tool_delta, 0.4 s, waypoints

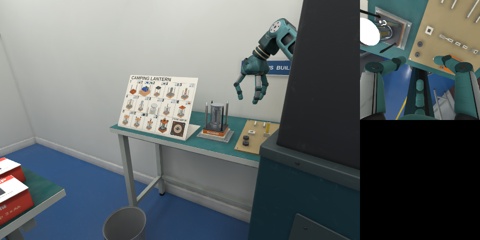R 284 174 697, 1 100 0, 81 -1 -58, 70, tips 0 -43 152, 38 22 152, -37 21 152. Base. Camera 370, -1 35 94, 100 2 0

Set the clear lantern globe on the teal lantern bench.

R500353509501500482499t500500500i500500500m500500500 B500500500
